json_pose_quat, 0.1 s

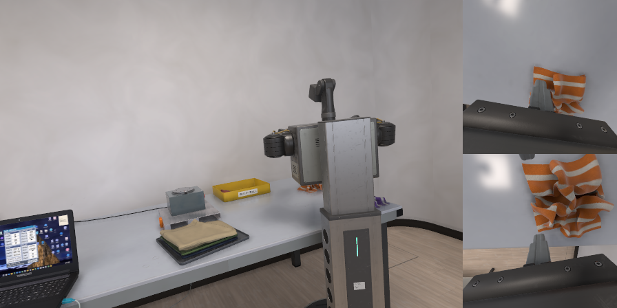R 655 -170 82, 2 8 -100, 83 55 6, 0. L 592 -50 82, 8 -2 -100, 88 48 6, 0. Base. Camera -1222 456 545, 99 1 -12, 0 -99 -11
{"right": {"position": [0.655, -0.170, 0.082], "rotation": [0.010, -0.472, -0.881, -0.039], "gripper": 0.000}, "left": {"position": [0.592, -0.050, 0.082], "rotation": [0.039, 0.511, 0.859, 0.013], "gripper": 0.000}, "base": [0.000, 0.000, 0.000]}

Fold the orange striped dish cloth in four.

{"right": {"position": [0.656, -0.170, 0.079], "rotation": [0.007, -0.472, -0.880, -0.042]}, "left": {"position": [0.592, -0.050, 0.078]}}
